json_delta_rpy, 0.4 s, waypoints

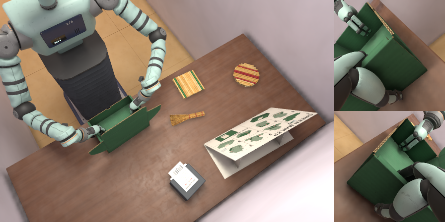R 485 -118 813, 0 0 -100, 3 100 0, 25, tips 13 21 104, 18 58 105, 3 59 105. L 470 111 794, 0 0 -100, -13 99 0, 7, tips 12 -24 105, 18 -43 104, 5 -46 104. Base. Camera 959 -75 2051, -29 23 -93, 56 83 3

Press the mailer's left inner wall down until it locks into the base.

{"right": {"position": {"x": 1.7, "y": 0.2, "z": 3.5}, "rotation": {"roll": -0.1, "pitch": 0.1, "yaw": 0.0}, "grip": 0.32, "thumb": {"thumb_x": 0.1, "thumb_y": -0.4, "thumb_z": 0.0}, "index": {"index_x": 0.0, "index_y": 0.2, "index_z": 0.0}, "middle": {"middle_x": 0.0, "middle_y": 0.2, "middle_z": 0.0}}, "left": {"position": {"x": -0.9, "y": 3.8, "z": -11.0}, "rotation": {"roll": 0.1, "pitch": 0.4, "yaw": 0.0}, "grip": 0.20, "thumb": {"thumb_x": 0.0, "thumb_y": 1.9, "thumb_z": -0.7}, "index": {"index_x": 0.9, "index_y": -8.8, "index_z": 1.3}, "middle": {"middle_x": 0.7, "middle_y": -6.4, "middle_z": 0.4}}}
